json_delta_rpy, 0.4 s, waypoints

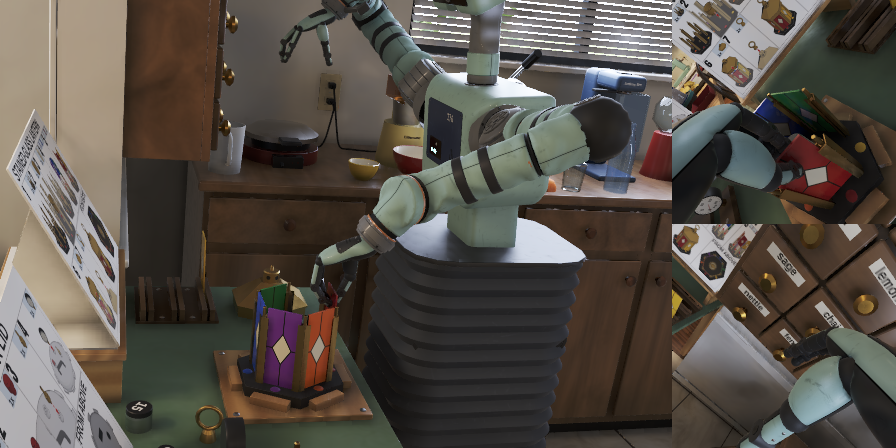R 346 -226 448, 0 0 -100, 100 0 0, 81, tips 13 -10 103, 18 89 104, 3 90 105. L 410 404 153, 0 -3 -100, -99 13 0, 0, tips 13 -34 104, 18 -46 104, 4 -44 104. Base. Camera 745 1551 649, -26 -92 -30, -96 24 11

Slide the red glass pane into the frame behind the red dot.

{"right": {"position": {"x": -0.2, "y": -0.2, "z": 0.0}, "rotation": {"roll": 0.1, "pitch": 0.0, "yaw": 0.0}, "thumb": {"thumb_x": 0.0, "thumb_y": 0.1, "thumb_z": 0.0}, "index": {"index_x": 0.0, "index_y": -0.1, "index_z": 0.0}}, "left": {"position": {"x": -0.3, "y": 0.0, "z": -17.2}, "rotation": {"roll": 0.1, "pitch": -0.1, "yaw": 0.0}, "thumb": {"thumb_x": -0.8, "thumb_y": -8.9, "thumb_z": -3.4}, "index": {"index_x": -0.6, "index_y": 4.1, "index_z": -1.6}, "middle": {"middle_x": -0.6, "middle_y": 3.8, "middle_z": -2.1}}, "base": {"forward": 0.0, "left": -0.1, "turn_left": 0.0}}
